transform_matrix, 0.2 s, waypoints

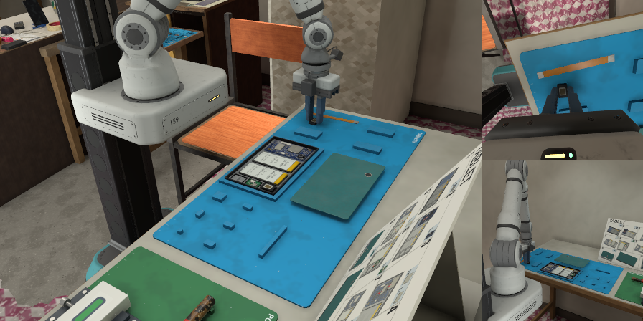R 428 213 17, 0 0 -100, 100 -4 0, 19. Base. Camera 944 -749 568, -53 66 -53, 80 60 -6
matrix: 0.044 0.999 -0.003 0.428 0.999 -0.044 -0.004 0.213 -0.004 -0.003 -1.000 0.017; gripper: 0.019
base: 0.000 0.000 0.000

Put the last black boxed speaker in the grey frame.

matrix: 0.053 0.999 -0.003 0.428 0.999 -0.053 -0.004 0.212 -0.004 -0.003 -1.000 0.031; gripper: 0.015
